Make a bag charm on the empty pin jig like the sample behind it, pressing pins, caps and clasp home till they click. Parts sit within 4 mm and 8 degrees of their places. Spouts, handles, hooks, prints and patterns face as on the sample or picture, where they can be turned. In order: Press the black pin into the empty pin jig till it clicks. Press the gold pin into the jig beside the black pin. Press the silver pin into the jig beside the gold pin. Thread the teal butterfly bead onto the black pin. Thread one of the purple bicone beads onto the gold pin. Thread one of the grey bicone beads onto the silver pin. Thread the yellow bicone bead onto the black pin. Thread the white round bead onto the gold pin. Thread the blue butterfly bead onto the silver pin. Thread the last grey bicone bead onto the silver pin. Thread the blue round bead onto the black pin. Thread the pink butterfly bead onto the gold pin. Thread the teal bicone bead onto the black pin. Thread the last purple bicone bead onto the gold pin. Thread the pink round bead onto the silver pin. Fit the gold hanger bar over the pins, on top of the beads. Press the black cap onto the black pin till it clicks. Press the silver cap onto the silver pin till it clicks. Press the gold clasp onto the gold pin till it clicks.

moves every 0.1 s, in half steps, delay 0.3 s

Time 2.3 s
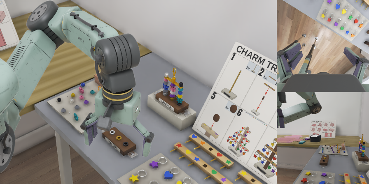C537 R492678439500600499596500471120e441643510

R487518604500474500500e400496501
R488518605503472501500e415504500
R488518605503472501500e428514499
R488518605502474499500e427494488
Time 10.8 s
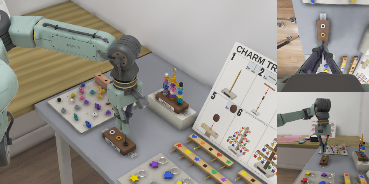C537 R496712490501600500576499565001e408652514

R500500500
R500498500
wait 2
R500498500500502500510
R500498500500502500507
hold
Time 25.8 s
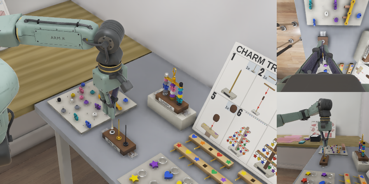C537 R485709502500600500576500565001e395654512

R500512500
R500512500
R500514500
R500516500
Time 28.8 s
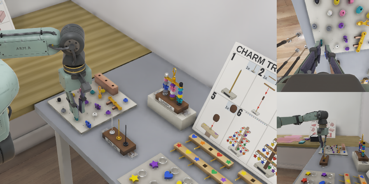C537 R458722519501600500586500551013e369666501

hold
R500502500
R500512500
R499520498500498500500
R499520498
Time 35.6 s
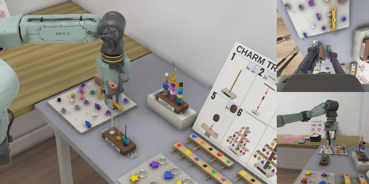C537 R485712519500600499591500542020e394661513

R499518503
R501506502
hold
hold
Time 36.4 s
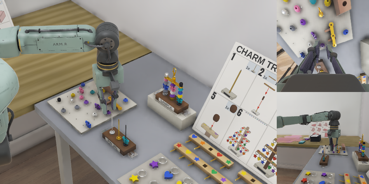C537 R482724526500600501595500532020e393666513

hold
R500502500
R500500500499500498491
hold
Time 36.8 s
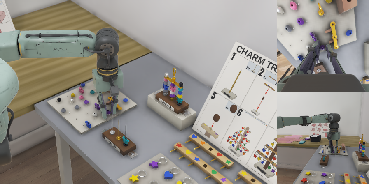C537 R482728526500600500595500532020e392668513

hold
hold
hold
R500500500500500500495
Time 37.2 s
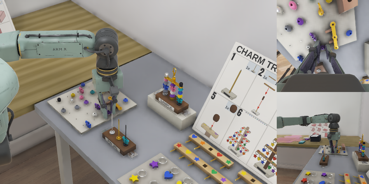C537 R482728526501600500595499532015e392668513

R500498500500500500504
R500486500
R501468497
R503442489501494502500
R507424475499488503500e511452499
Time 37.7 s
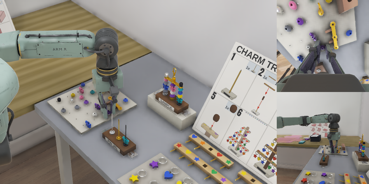C537 R482727526501600500595499532015e392668513

R513426454498482501500
R521440435500478500500
R526454421500476500500
R527466414498476501500e529468502
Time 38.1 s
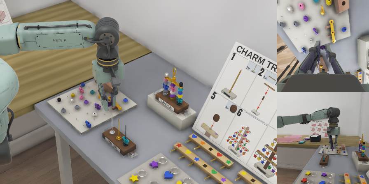C537 R483713522500600500593500538015e394659512

R525476417497476499500e532468500
R523486427499476498500
R515502450497480499500
R509512474498486501500
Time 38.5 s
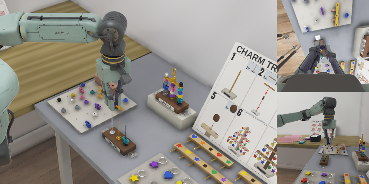C537 R488704504500600501584500554015e400652513

R504510491
R501504497500498500500
hold
hold
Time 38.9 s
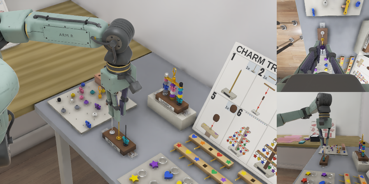C537 R491704495500600500577500564015e403650513

R501504502
R501506502
R500510500500496500500
R500514500499492498500
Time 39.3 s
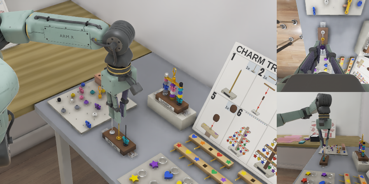C537 R491704495500600500576500565015e403651513

R500528500499490498500
R500540500500490500500
R500546500500490500500
R500546500500490500500e499514503
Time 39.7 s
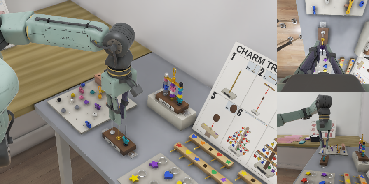C537 R491707495500600500574500568015e403652513

R500548500
R500544500
R502528499
R500514500500500500510
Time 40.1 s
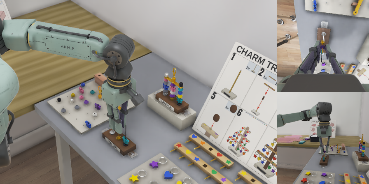C537 R491718495500600500568500573015e403656514

R500506500502500499506
hold
R500500500500500500500
hold
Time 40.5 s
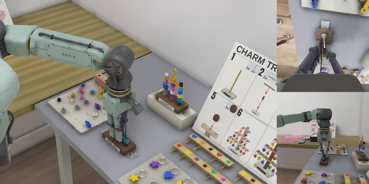C537 R491723495500600500568500573018e403659515

hold
R500480500
R500458500
R497432502e498464492
R491414508e489456488
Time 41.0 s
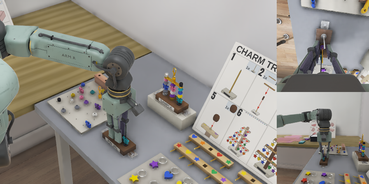C537 R492722495500600500568500573021e403658515

R471430521500502500500e469470485
R451460535500504500500
R433498549498504501500
R421528556498504501500
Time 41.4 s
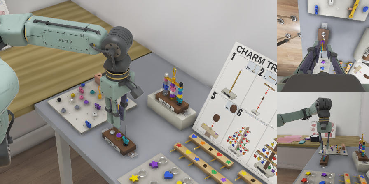C537 R488706497500600500569499573021e399650512

R417542561501504502500e416532474
R417544561501504502500e421530469
R419542560e426528466
R417542561500502500500
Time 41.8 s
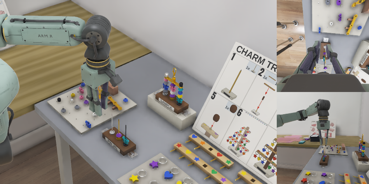C537 R472710509500600500571500570021e382656507

R423538555500504500500
R431536548501504502500
R447528537
R467516523501502502500
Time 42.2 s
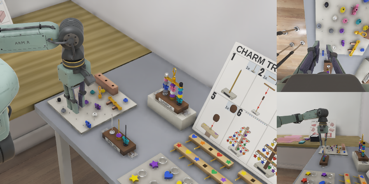C537 R454719522501600499573500569021e366664500

R485506511e492496493
hold
hold
hold
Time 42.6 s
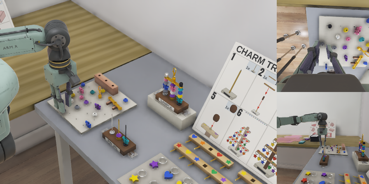C537 R446723528500600499574500567021e361666496

hold
R500514500500504500500
R498526501500506500500
R498524501500504500500
R500514500
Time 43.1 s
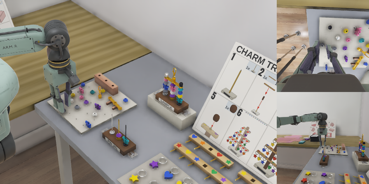C537 R446723528500600500574500567021e362666496

hold
R500502500
R500500500502500499490
hold
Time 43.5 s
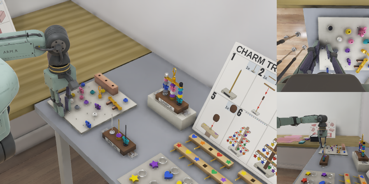C537 R446727528500600500576500565021e361668496

hold
hold
hold
R500500500498500501494
